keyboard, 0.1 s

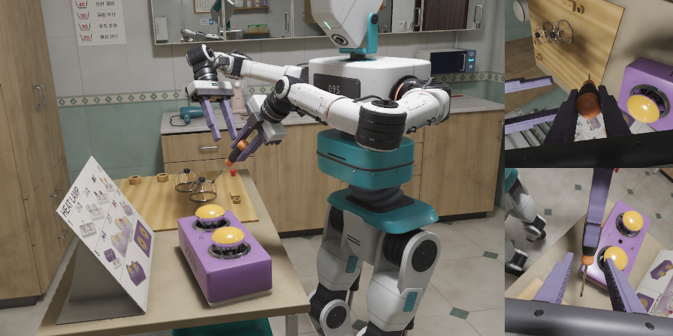R -89 318 1318, 28 82 -50, -75 -14 -65, 50. L -50 351 1267, -53 70 48, 39 70 -60, 31. Base. Camera 625, -1 30 95, 100 4 0

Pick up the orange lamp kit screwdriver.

L> d3 r4 s9 k2 l2 x31
